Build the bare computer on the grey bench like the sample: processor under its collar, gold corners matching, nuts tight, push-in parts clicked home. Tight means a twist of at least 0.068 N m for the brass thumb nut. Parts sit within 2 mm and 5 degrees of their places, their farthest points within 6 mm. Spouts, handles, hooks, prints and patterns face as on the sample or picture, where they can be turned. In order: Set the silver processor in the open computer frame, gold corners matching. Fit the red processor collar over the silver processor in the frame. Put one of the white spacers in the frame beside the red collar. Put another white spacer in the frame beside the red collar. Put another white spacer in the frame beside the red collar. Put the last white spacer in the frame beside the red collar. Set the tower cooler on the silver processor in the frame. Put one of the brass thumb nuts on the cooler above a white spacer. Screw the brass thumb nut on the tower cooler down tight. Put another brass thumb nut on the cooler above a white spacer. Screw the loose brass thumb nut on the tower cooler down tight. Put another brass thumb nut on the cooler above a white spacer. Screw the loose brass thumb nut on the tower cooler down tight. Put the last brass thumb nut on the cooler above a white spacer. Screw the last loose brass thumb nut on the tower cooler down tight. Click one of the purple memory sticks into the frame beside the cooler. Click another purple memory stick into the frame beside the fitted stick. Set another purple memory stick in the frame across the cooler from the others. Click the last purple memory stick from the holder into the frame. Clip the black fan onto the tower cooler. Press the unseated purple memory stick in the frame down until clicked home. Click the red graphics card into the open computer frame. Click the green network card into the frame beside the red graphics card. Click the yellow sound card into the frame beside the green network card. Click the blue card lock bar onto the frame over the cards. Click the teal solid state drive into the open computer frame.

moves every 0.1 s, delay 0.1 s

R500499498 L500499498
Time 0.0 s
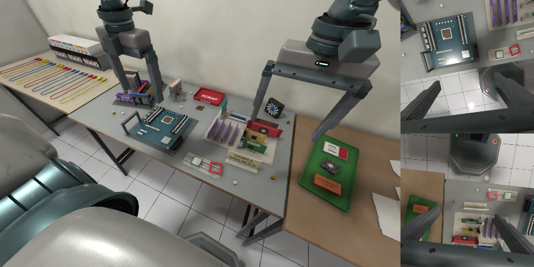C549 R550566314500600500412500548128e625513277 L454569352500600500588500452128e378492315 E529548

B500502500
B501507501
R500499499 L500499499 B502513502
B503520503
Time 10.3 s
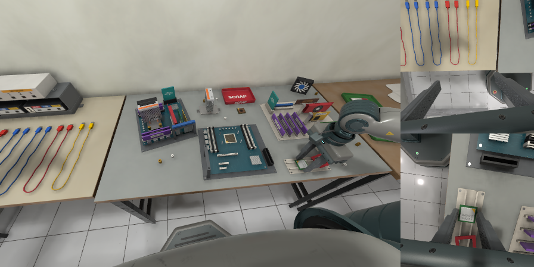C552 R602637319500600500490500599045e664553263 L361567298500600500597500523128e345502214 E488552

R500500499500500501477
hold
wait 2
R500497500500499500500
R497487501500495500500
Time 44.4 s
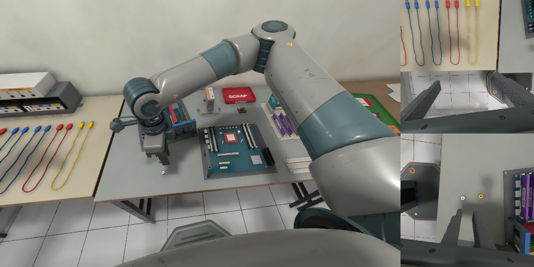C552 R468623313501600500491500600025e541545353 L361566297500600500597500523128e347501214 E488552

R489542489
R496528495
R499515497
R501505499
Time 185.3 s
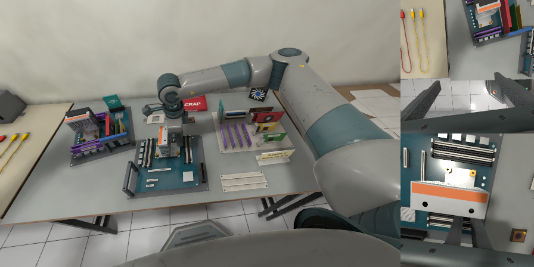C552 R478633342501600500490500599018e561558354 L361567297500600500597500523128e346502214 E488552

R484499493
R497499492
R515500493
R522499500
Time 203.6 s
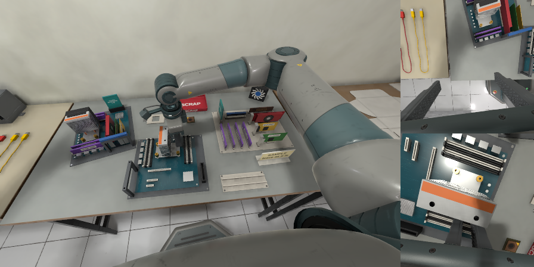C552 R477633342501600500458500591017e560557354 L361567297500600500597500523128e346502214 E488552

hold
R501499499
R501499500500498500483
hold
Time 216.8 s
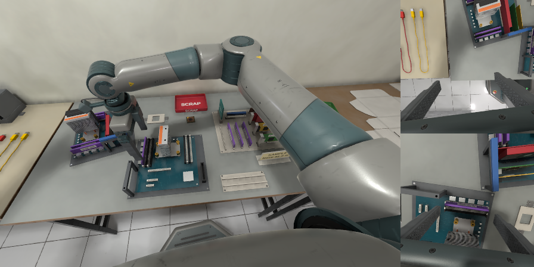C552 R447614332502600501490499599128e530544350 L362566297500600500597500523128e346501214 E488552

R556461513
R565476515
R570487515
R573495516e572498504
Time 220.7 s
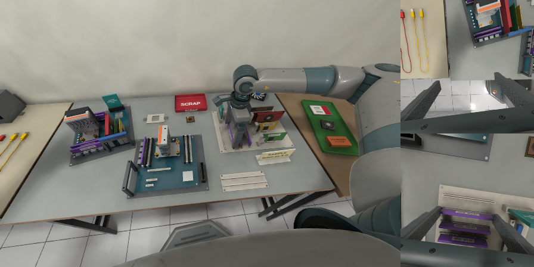C552 R535633354500600500490500599123e617559336 L361566297500600500597500523128e346501214 E488552

R501470500e500483501
R499452499e500474502
R496441498e497470504
R489436496e491466507
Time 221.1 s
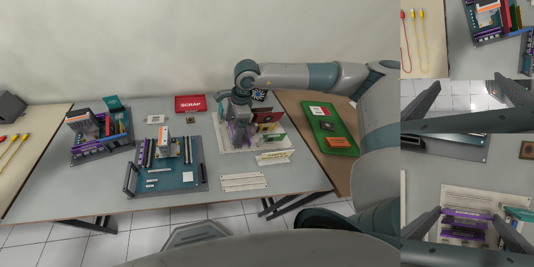C552 R534625354500600501490499599123e617554336 L361567297500600500597500523128e345502214 E488552

R481435494500500501500
R469441491
R458450488
R447465485
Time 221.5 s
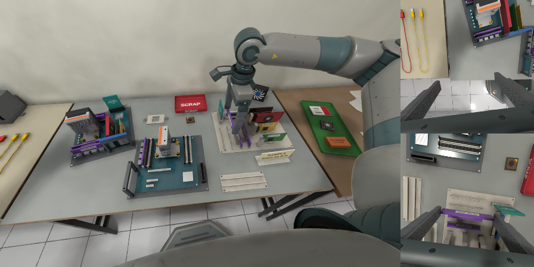C552 R527604352499600501490499599123e610543341 L361567297500600500597500523128e345502214 E488552

R440478484
R435489482e436488525
R434495482e434491522
R433498482e433494519
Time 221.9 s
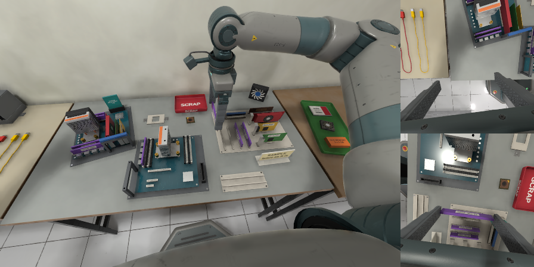C552 R508597347500600501490499599123e590538349 L361567297500600500597500523128e346502214 E488552

R433499481500500501500e432496515
R433499482e431495511
R433499482
R433499482500500502500
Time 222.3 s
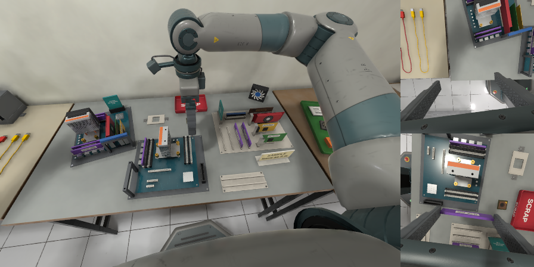C552 R486597342500600500490500599123e568537353 L361567297500600500597500523128e346502214 E488552

R433501481
R434506482
R437514482
R444528485
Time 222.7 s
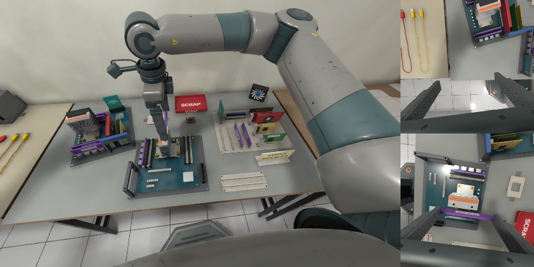C552 R465598336499600500490500599123e546537353 L361567297500600500597500523128e346502214 E488552

R453541487
R466552491
R479559494
R490557496500500502500
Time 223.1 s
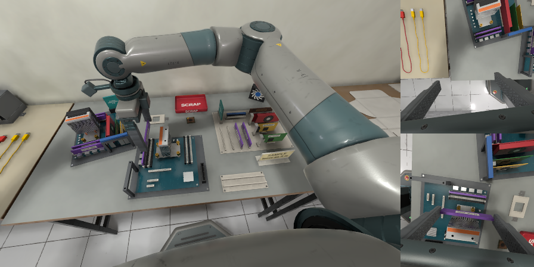C552 R450612333499600500490500599123e533546351 L362567297500600500597500523128e346502214 E488552

R497549498
R500532498500500501500
R501516499
hold
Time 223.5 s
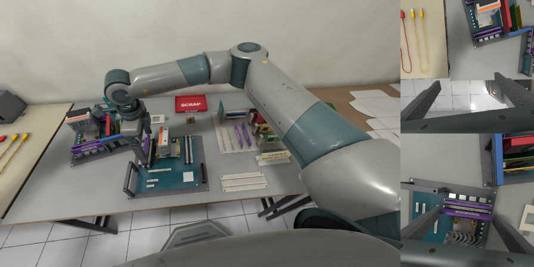C552 R448627332498600500490500600123e532554351 L362567297500600500597500523128e346502214 E488552

hold
hold
R501502499
R501504499
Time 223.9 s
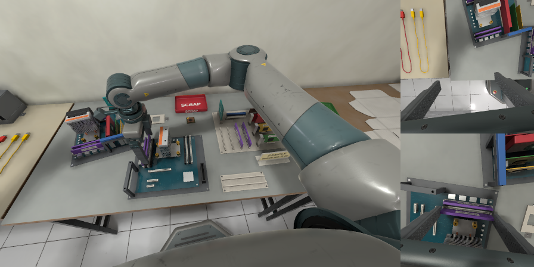C552 R448628332498600500490500600123e532555351 L361567297500600500597500523128e346502214 E488552

R501506499
R501506499
R501506500
R501506500
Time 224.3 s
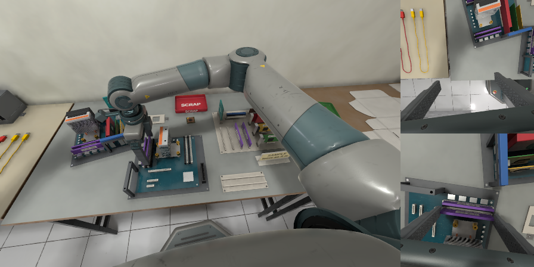C552 R448630332498600500490500600123e532556351 L361567297500600500597500523128e346502214 E488552

R501506499
R501507499
R501510500
R501511500
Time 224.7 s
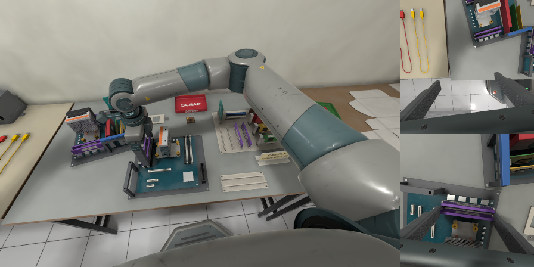C552 R448631332497600500490500600123e532557351 L361567297500600500597500523128e346502214 E488552

R501515500
R501517500
R502516500
R502511500
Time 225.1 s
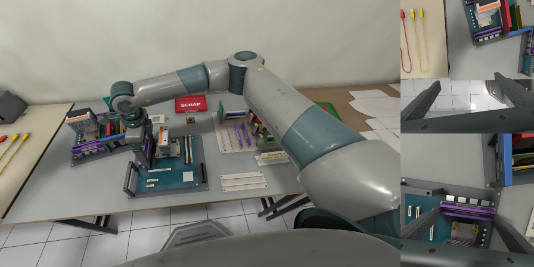C552 R447633333497600500490500599124e532559351 L361567298500600500597500523128e346502215 E488552

R502505500500500500500
R502499500
R502498500
hold
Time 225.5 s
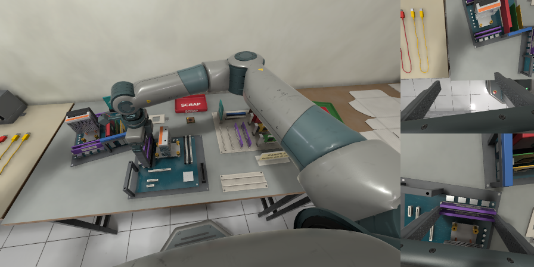C552 R448633332497600500490500599123e532558351 L361567298500600500597500523128e346502214 E488552

hold
hold
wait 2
R502499500500500501500
R501500500500500502510
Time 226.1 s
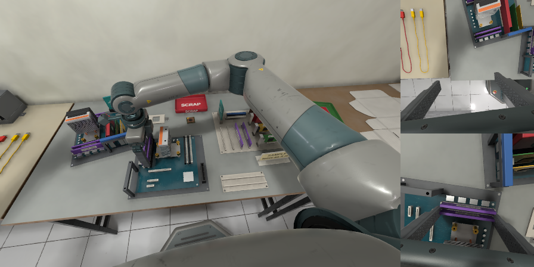C552 R448633332497600500490500599123e533558351 L362567297500600500597500523128e346502214 E488552

hold
R501501500500500502500
R501500499
R501497499
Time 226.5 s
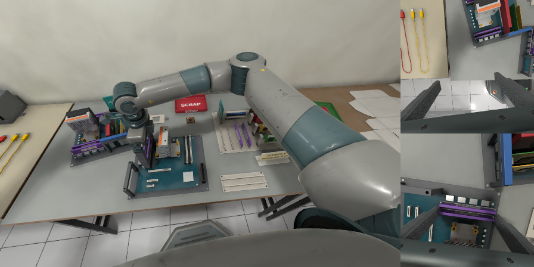C552 R448634332495600500490500599128e534559351 L361567297500600500597500523128e346502214 E488552

R501484499
R502469500
R506452501500500499500
R512442501
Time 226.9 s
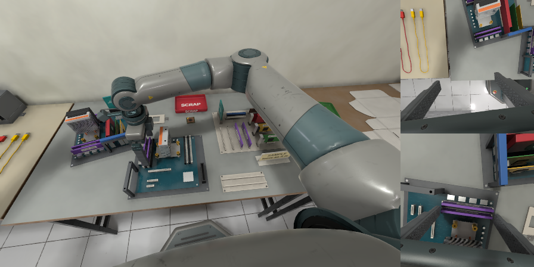C552 R448626332495600500490500599128e534555352 L361567297500600500597500523128e346502214 E488552

R522438504
R532442506500500499500
R545453510
R556465512500500499500e552478505
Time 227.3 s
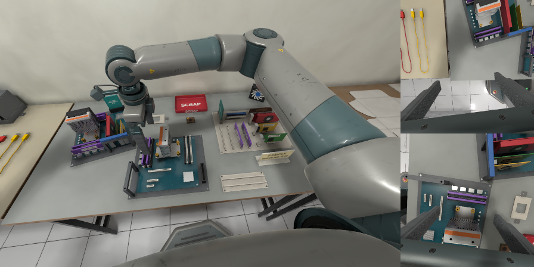C552 R457608334496600500490499599128e543543353 L362567297500600500597500523128e346502214 E488552

R564478514e559485503
R568489515500500499500
R569496515
R569498515500500498500
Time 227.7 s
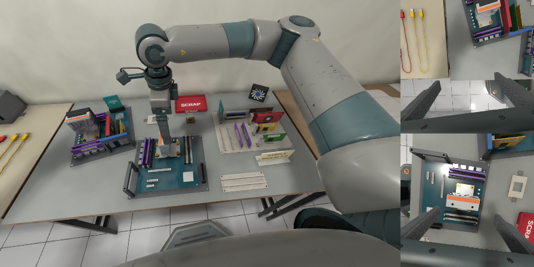C552 R477602339496600500490499599128e563539354 L361567297500600500597500523128e346502214 E488552

R569499515
R570499515
R570500515
R570499515e566504481
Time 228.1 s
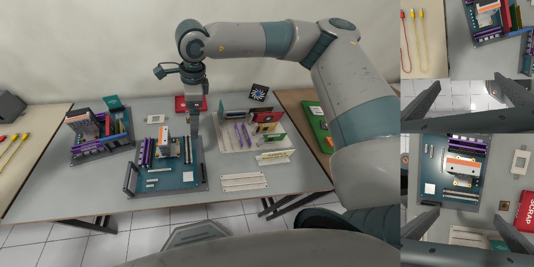C552 R499602344497600500490499599128e586541350 L361567297500600500597500523128e346502214 E488552

R570500515500500499500e566502477
R569500515500500498500
R569504515
R567510515
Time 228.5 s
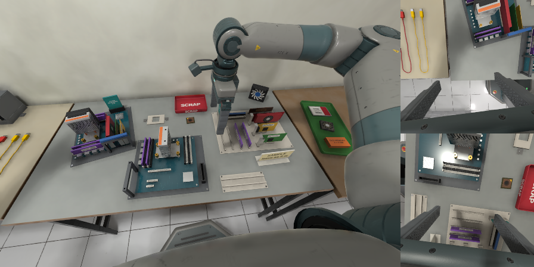C552 R521603350498600500490499599128e606542343 L361567297500600500597500523128e345502214 E488552

R562523513
R555536511500500499500
R542548508
R530555506e519526485
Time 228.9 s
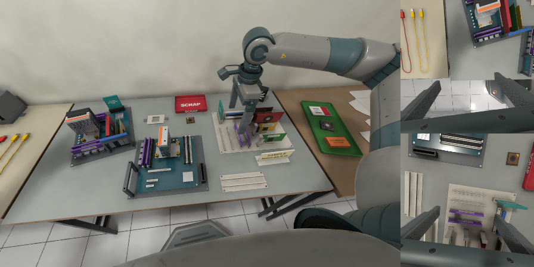C552 R539612354498600500490500599128e622549333 L361567297500600500597500523128e345502214 E488552

R517554503500500498500e509523493
R509546502
R504530500
R502515499501500500500
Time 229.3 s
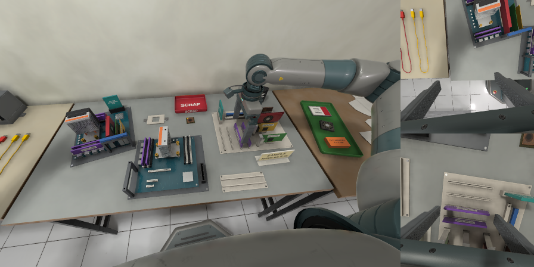C552 R543628355500600499490501599128e624556331 L361567297500600500597500523128e345502214 E488552

R501505499
hold
hold
hold
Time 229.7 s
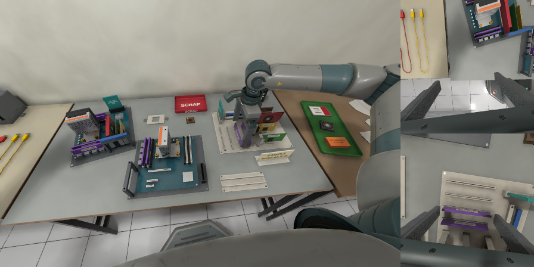C552 R543630355500600500490500599128e625557331 L361567297500600500597500523128e345502214 E488552

hold
hold
R500499499
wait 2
R500502499
R501505499
R501509499
R501512499
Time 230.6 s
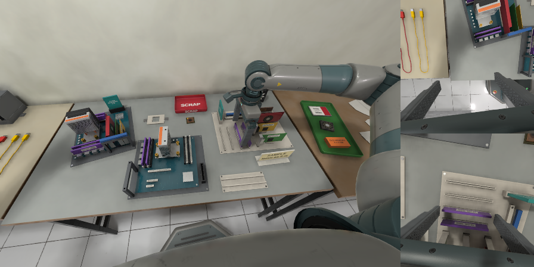C552 R543631355500600500490500599128e625557331 L361567297500600500597500523128e345502214 E488552

R501511499
R501508499
hold
hold
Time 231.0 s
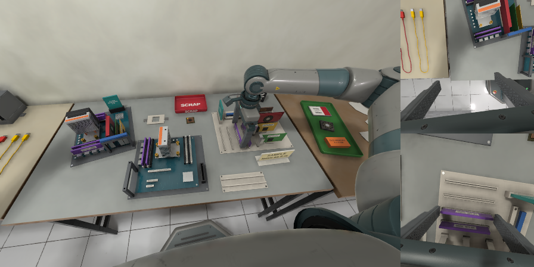C552 R543634355500600500490500599128e625559331 L361567297500600500597500523128e345502214 E488552

hold
R501500499500500500484
hold
hold
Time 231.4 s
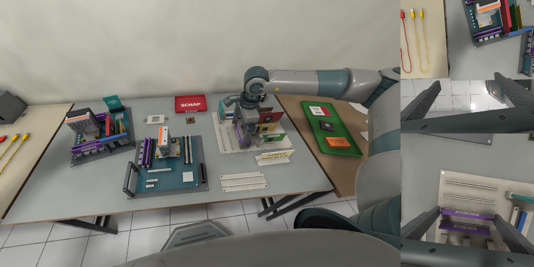C552 R543634355500600500490500599123e625559331 L361567297500600500597500523128e345502214 E488552

hold
R500497499
R500485499
R498472499
R483467494
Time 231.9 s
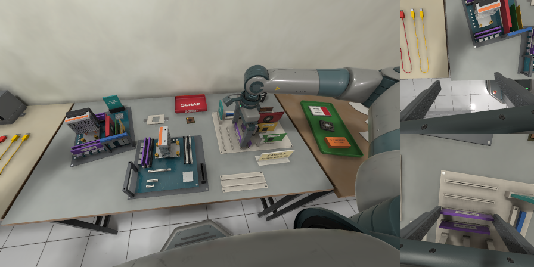C552 R543631354500600500490500599123e625558331 L361567297500600500597500523128e345502214 E488552

R465471488
R447482482e456492531
R438490480500500501500e448497533
R434496478e442499533
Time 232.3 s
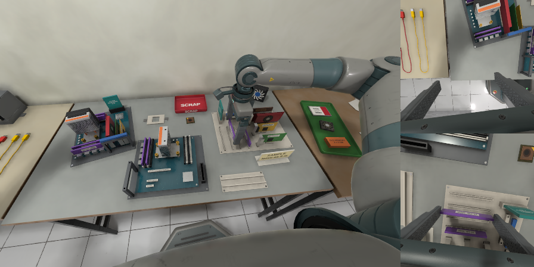C552 R529624350500600501490499599123e613555339 L361568297500600500597500523128e345502214 E488552

R434498476e440503530
R433499476e435503528 Le501500502
R433499477500500502500e433502525
R433500477 Le501501502
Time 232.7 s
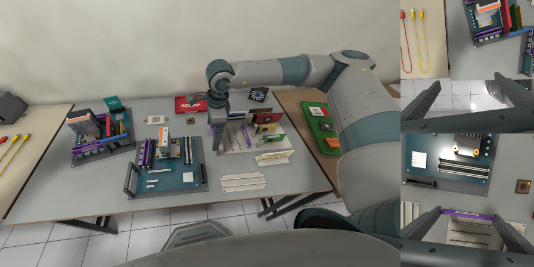C552 R507624343499600500490499599123e593555349 L361568297500600500597500523128e345502214 E488552

R436500478e435503517
R445505481
R458513484
R475512490
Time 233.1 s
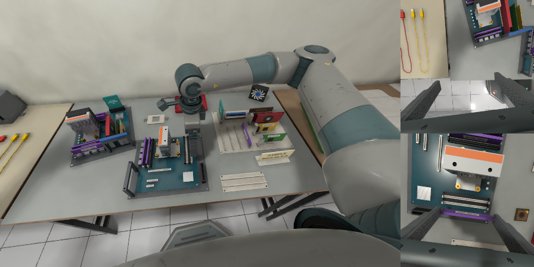C552 R489625337499600500490499599123e573556353 L361567297500600500597500523128e346502214 E488552

hold
hold
R500500499500500501500
hold
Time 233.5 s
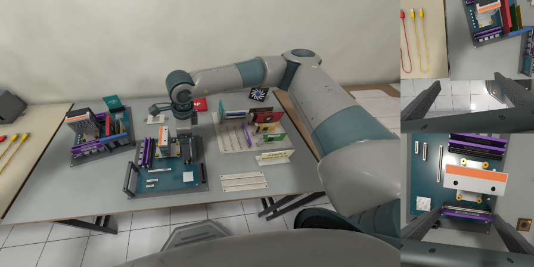C552 R486627336498600500490499599123e570558353 L361567297500600500597500523128e346502214 E488552

hold
R500502500
R500504499500500501500
R501506499
R501506499
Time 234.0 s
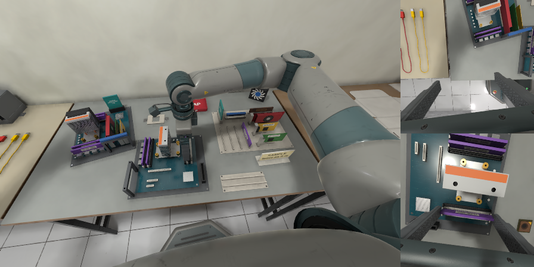C552 R485628336497600500490499599123e570559353 L361567297500600500597500523128e346502214 E488552

R501506500
R501506499
R501507500
R501508500
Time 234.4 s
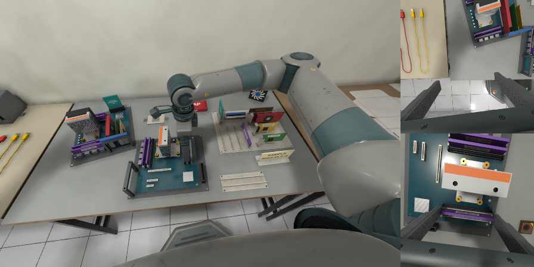C552 R485630336497600500490499599123e571560353 L361567297500600500597500523128e346502214 E488552

R501510500
R501512500
R501515500
R501518500
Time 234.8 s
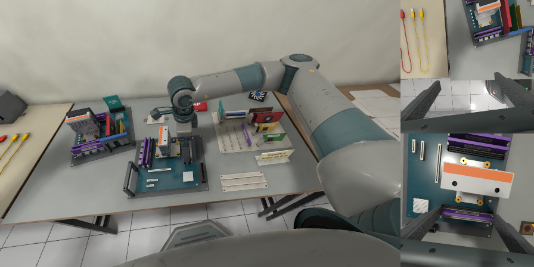C552 R485632336497600500490499599124e570562354 L361567298500600500597500523128e346502214 E488552

R502517500
R502512500
R502503500
R502498500
